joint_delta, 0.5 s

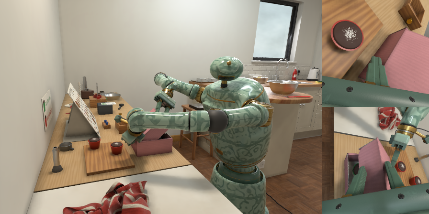R joints 133 37 -96 123 -120 51 -18, 551 12 170, 46 65 -61, 79 1 61, 41. L joints 115 20 -98 51 -64 83 -57, 706 58 68, -5 -71 -71, -80 -39 45, 0. Torso joints 114. Base. Camera 908 947 448, -35 -91 -23, -94 35 3

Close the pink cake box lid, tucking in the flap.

R469501487513445492529499 L500500500500500501500501 B500500500
